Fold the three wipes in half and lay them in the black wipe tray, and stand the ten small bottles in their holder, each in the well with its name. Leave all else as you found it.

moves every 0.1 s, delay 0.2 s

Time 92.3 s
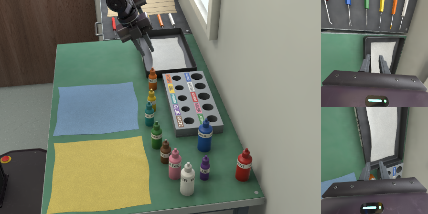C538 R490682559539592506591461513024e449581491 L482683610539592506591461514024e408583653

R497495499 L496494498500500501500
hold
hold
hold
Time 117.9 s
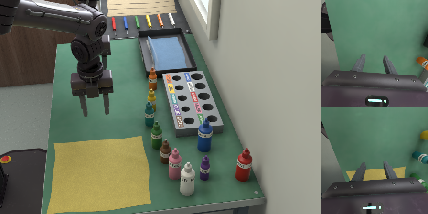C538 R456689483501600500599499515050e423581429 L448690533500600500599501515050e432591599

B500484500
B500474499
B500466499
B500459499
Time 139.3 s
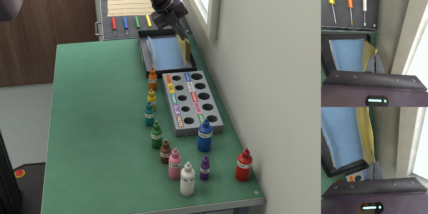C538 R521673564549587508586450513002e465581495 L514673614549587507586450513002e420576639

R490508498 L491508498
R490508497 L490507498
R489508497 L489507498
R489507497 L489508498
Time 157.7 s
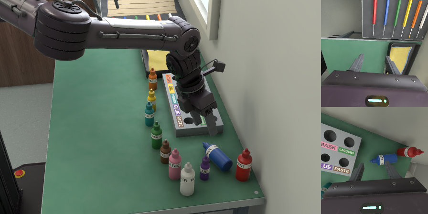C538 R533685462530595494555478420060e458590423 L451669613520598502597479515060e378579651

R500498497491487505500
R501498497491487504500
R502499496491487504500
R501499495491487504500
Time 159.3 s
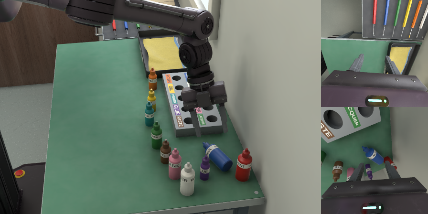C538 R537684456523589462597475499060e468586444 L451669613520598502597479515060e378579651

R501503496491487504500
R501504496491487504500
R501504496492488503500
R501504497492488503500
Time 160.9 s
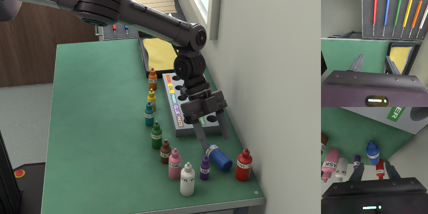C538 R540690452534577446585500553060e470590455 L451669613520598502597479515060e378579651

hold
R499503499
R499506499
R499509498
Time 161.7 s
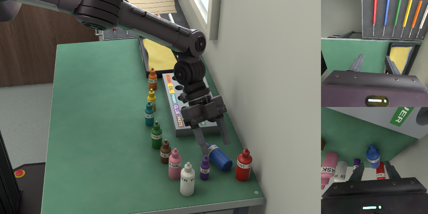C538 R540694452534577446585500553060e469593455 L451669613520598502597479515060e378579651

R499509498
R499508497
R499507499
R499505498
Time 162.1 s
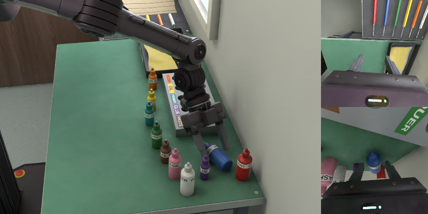C538 R540699451534577446585500553060e468598457 L451669613520598502597479515060e378579651

R499503498
R499501499
hold
hold
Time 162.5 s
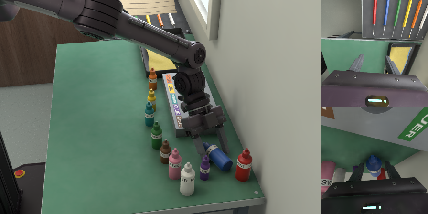C538 R540701451534577446585500553060e468600457 L451669613520598502597479515060e378579651

hold
R499499499500500500495
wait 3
R498499499500500500495
hold
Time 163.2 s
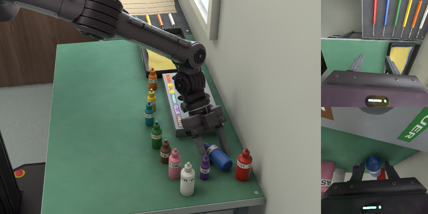C538 R541701451534577446585500553055e468600458 L451669613520598502597479515060e378579651

R499499499500500500495
hold
R499500499500500500495
hold
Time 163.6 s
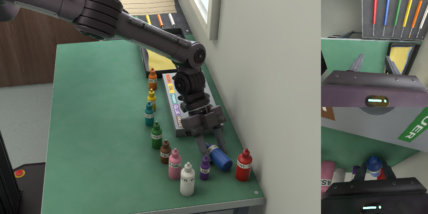C538 R540701451534577446585500553045e468600458 L451669613520598502597479515060e378579651

R498499499500500500495
hold
R499499499500500499495
hold
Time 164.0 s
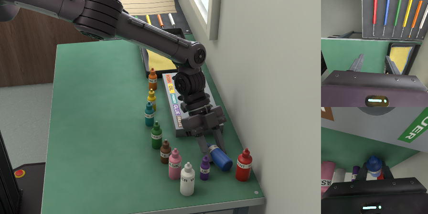C538 R540701451534577446584501553037e468600458 L451669613520598502597479515060e378579651

hold
hold
R499495499501500500500
R499490499
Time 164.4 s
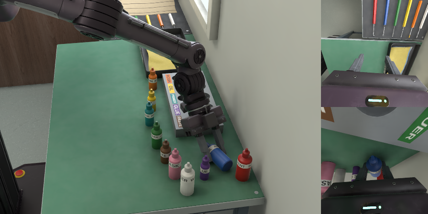C538 R540701451535576446584500554037e468600458 L451669613520598502597479515060e378579651

R498487499501501500500
R498486499
R499484499502501500500
R498483500503501500500
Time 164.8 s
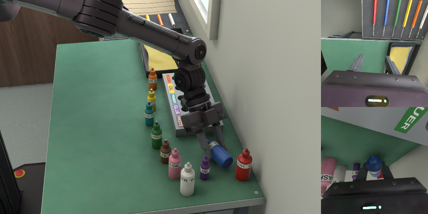C538 R540697451534577446585499553037e468596455 L451669613520598502597479515060e378579651

R498481500504502500500
R498480501506503501500
R498481503509504501500
R496483504510505500500
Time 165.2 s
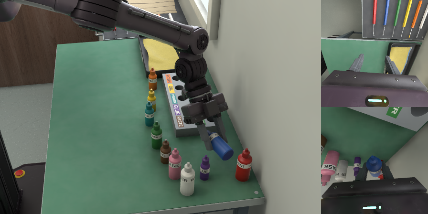C538 R540690451533580450586497551037e469592450 L451669613520598502597479515060e378579651

R495486507512506500500
R495487509513506501500
R495489510514507501500
R495490511514507501500
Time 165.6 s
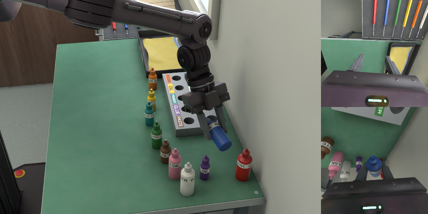C538 R539682455528589463590489541037e467585441 L451669613520598502597479515060e378579651

R495492512515507501500
R495493513515507500500
R495494514515508500500
R495494515515508501500
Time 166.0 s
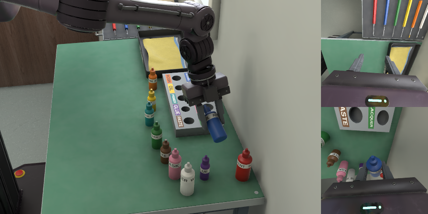C538 R537679460524595481594482528037e465584434 L451669613520598502597479515060e378579651

R496496516515507501500
R497497517515507500500
R497498518515507500500
R497497520515507500500
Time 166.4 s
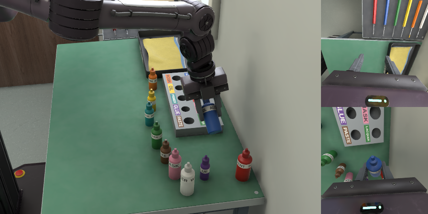C538 R536677468521598500597479512037e462586429 L451669613520598502597479515060e378579651

R497497522515507500500
R496498522515507501500
R497497524516507501500
R497497526515508500500
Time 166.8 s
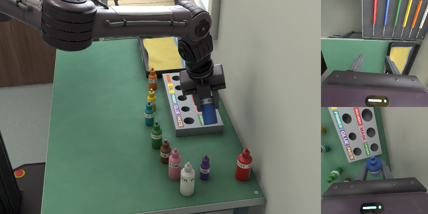C538 R534677477521596520598479497037e459589425 L451669613520598502597479515060e378579651

R497497527515508500500
R497497530515507500500
R497497531515507500500
R497497533515507500500
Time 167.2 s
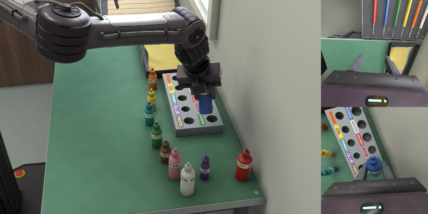C538 R534676488524590537597482482037e457592423 L451669613520598502597479515060e378579651

R497497534514507501500
R497497535513506501500
R498498535512505500500e502511508
R499499534510505500500
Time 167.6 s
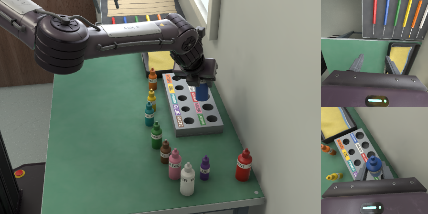C538 R533675503527581552594489469037e455598423 L451669613520598502597479515060e378579651

R499499533509504500500
R499500532508504500500
R500501529507504500500
R500501527506503499500
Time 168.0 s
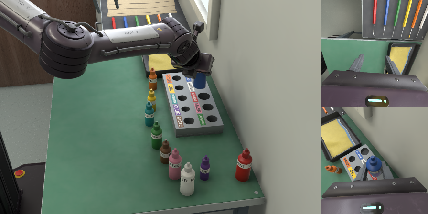C538 R532675520531571563592495460037e456605428 L451669613520598502597479515060e378579651

R499501525505502499500
R500501523504502500500
R500502521504502500500
R500503519503501500500
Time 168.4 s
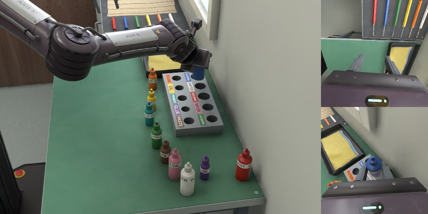C538 R533676530533567567590498457037e457608432 L451669613520598502597479515060e378579651

R499503516502501500500
R499504514
R499506510e504502513
R499508507e503501511
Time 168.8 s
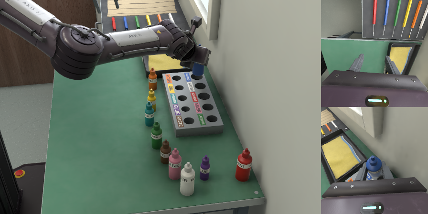C538 R533678540534564568589500455037e458612439 L451669613520598502597479515060e378579651

R499508504
R499507503
R499505502
R499503500
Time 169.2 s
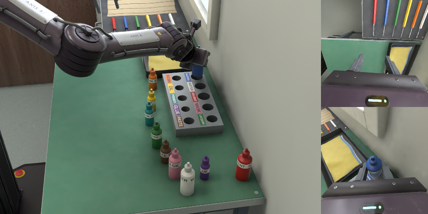C538 R533682542534564568589500455037e459613443 L451669613520598502597479515060e378579651

R499501499
hold
hold
hold
R498500499
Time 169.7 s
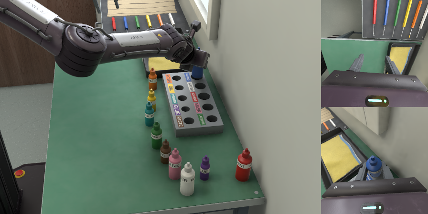C538 R533683543534564568589500455037e459614443 L451669613520598502597479515060e378579651

R497501499
R498501499
R499501499
R499502499
R498503499
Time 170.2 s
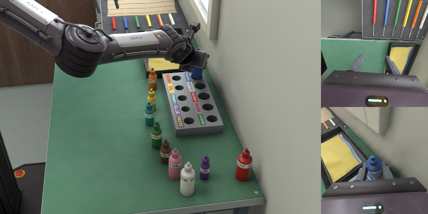C538 R533684543535564568589500455037e459614443 L451669613520598502597479515060e378579651

R498504499
R499504499
R499505498
R499504498
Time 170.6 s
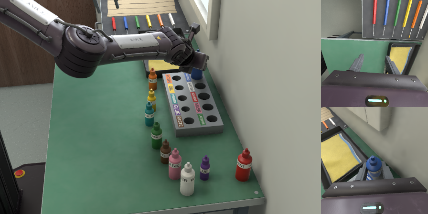C538 R532686543534564569589500455037e459615444 L451669613520598502597479515060e378579651

R499504498
R499504498
R499504498
R499504498
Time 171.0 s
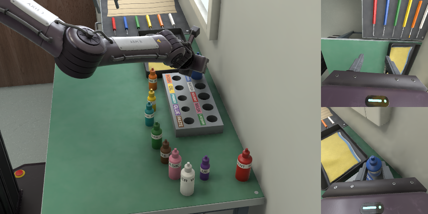C538 R533688543534564569589500455037e458616445 L451669613520598502597479515060e378579651

R499504498
R499504498
R499503498
R499502498
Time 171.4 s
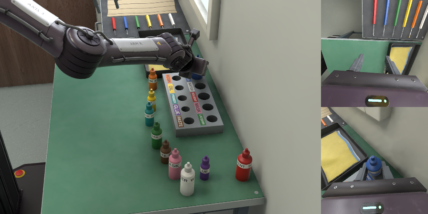C538 R533691543534564569589500455037e458617446 L451669613520598502597479515060e378579651

hold
hold
R499499499500500500500
hold
hold
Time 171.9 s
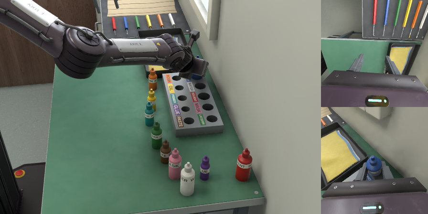C538 R533691543535564569589500455037e458617446 L451669613521598502597479515060e378579651

hold
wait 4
R499499499500500500515
hold
hold
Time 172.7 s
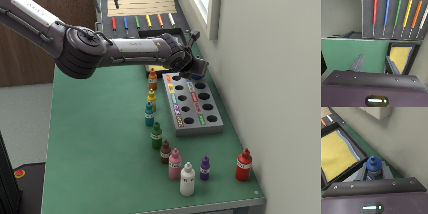C538 R533691543534564569589500455037e458617446 L451669613520598502597479515060e378579651

hold
hold
hold
R497496496
R495494493
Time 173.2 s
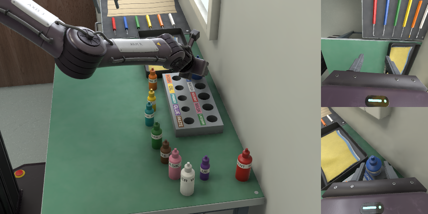C538 R533691543534564569589500455052e458617446 L451669613520598502597479515060e378579651

R494491491
R494488490
R493485488
R493484485
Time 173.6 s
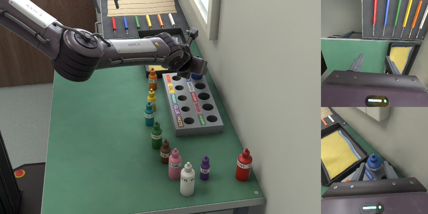C538 R531688540534564569589500455052e457616443 L451669613520598502597479515060e378579651

R493483483500502500500
R493482480500504501500
R493482477499507502500
R495482476499510503500
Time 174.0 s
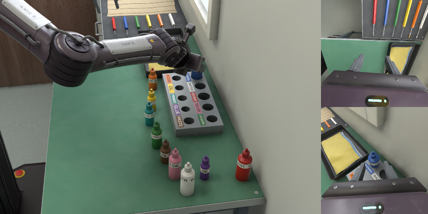C538 R528680533536565567588500452052e454613431 L451669613520598502597479515060e378579651

R495484476499512504500
R496486476499513505500
R496487475498514505500e494491486
R496489474498516505500e494491487
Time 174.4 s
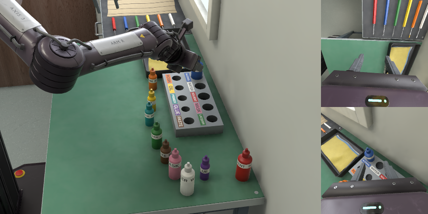C538 R526674523543567560580503439052e451610424 L451669613520598502597479515060e378579651

R496492470498516505500e493493487
R495496466498516505500e491494487
R495498462498516505500e490494486
R496499459498516505500e489493486
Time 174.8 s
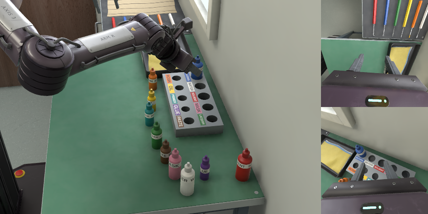C538 R525670511550573547563507422052e448607418 L451670613520598502597479515060e378579651

R496500457498516505500e489492486
R496500456498516505500
R496500455498516505500
R496500454498516505500
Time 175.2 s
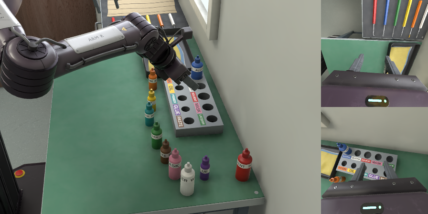C538 R524670490554579529538508408052e441602409 L451669613520598502597479515060e378579651

R496501454498516505500
R496500454498515505500
R496500454498515504500
R496500454498515504500
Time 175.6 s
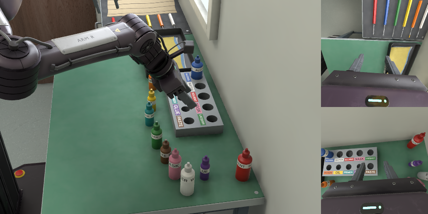C538 R522670470554583514514508401052e436599404 L451669613520598502597479515060e378579651

R496500456498514505500
R496500459499513504500
R496500462499512504500e496493496
R496500465498511504500e498494497
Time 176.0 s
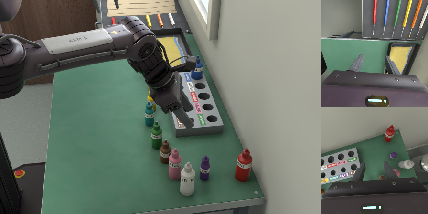C538 R521670451550587501492505400052e431596400 L451669613520598502597479515060e378579651

R496501468498510503500e499496499
R496504472499509503500e498497498
R497506475499508502500
R497508478499507502500
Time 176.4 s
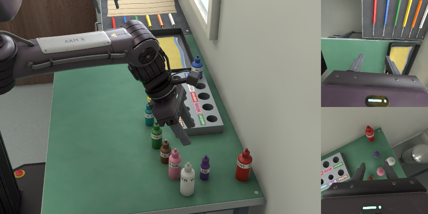C538 R520671436545589492476503403052e430593399 L451669613520598502597479515060e378579651

R497509481499506502500
R497509485499505501500
R497508488500504501500
R498506489500503501500
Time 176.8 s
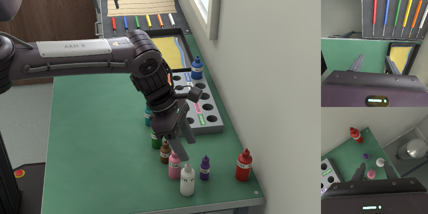C538 R520675428541590486467501405052e429593398 L451669613520598502597479515060e378579651

R498504491499503501500
R498503494
R499501497500501500500
hold
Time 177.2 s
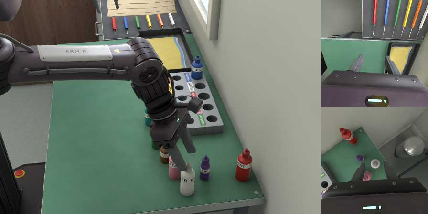C538 R519677424539591484463500407052e429594399 L451669613520598502597479515060e378579651

hold
R499504500
R500509500
R500512500
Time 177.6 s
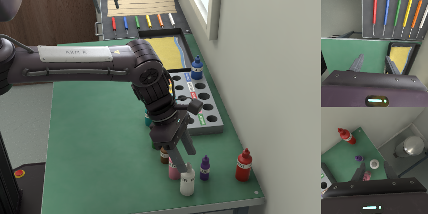C538 R519678424539591484463500407052e429594399 L451669613520598502597479515060e378579651

R500514500
R500515499
R500515499
R500514500
